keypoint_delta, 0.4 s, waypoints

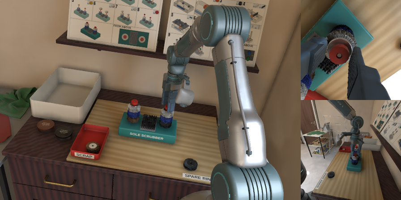R 162 683 1015, 2 100 -4, 39 -5 -92, 37. Camera 855, 6 54 84, 99 -11 0

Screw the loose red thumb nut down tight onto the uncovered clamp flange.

R505500506477499479535499533
